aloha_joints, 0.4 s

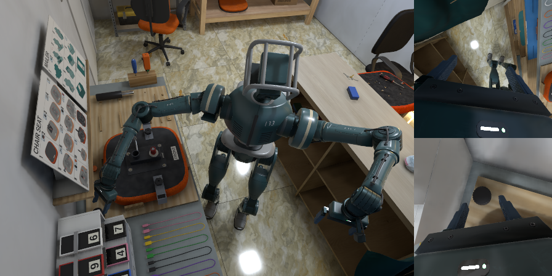R joints 73 66 -91 67 72 -47 36, 570 -561 94, 45 -22 -86, -43 -90 0, 68. L joints -29 129 36 90 124 -91 22, 449 366 385, 0 0 -100, 0 -100 0, 110. Torso joints 451. Base. Camera 931 -11 1277, -61 -14 -78, -31 95 7
[-0.508, 2.257, 0.634, 1.563, 2.157, -1.584, 0.377, 1.00, 1.274, 1.148, -1.580, 1.170, 1.250, -0.813, 0.634, 0.62, 0.451, 0.000, 0.000, 0.000]

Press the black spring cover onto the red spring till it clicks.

[-0.507, 2.256, 0.634, 1.563, 2.157, -1.584, 0.377, 1.00, 1.209, 1.032, -1.565, 0.966, 1.316, -0.738, 0.533, 0.62, 0.451, 0.000, 0.000, 0.000]
